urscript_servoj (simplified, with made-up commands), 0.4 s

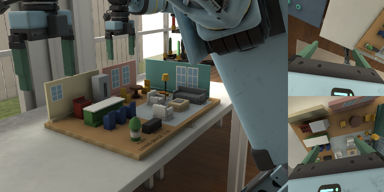R joints 120 34 -83 98 -86 98 76, 513 -153 224, 1 0 -100, -20 -98 0, 110. L joints 8 113 28 122 113 -86 40, 385 377 269, 0 1 -100, 0 -100 -1, 110. Torso joints 409. Base. Camera -3 797 393, 39 -87 -30, -91 -40 -3
right: servoj([2.1022, 0.5971, -1.4548, 1.7165, -1.4989, 1.7111, 1.3317])
right: rq_move(0)
left: servoj([0.1435, 1.9733, 0.4940, 2.1275, 1.9685, -1.4967, 0.7024])
left: rq_move(0)
set_torso([0.409])
set_base([0.000, 0.000, 0.0000])

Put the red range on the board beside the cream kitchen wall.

right: servoj([2.1115, 0.8698, -1.4048, 1.9466, -1.4407, 1.7614, 1.2972])
left: servoj([0.1428, 1.9741, 0.4937, 2.1271, 1.9677, -1.4964, 0.7023])
